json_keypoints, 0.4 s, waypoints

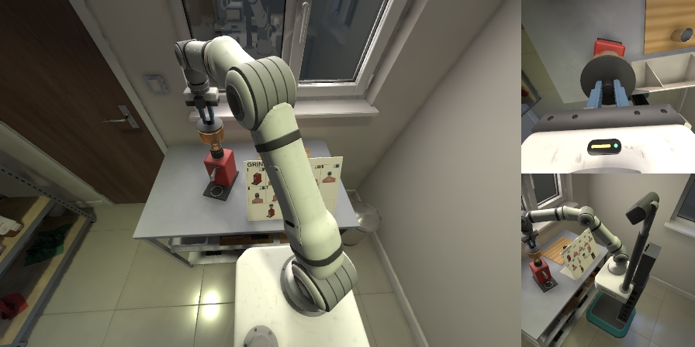R 601 319 1191, 0 0 -100, -7 -100 0, 20. Base. Camera -1 146 1600, 62 -3 -78, -5 -100 0
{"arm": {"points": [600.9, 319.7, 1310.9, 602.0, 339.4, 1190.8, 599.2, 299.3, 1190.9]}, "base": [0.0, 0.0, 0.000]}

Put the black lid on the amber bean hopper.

{"arm": {"points": [601.2, 319.7, 1300.9, 602.3, 336.8, 1180.9, 599.9, 302.0, 1181.0]}}
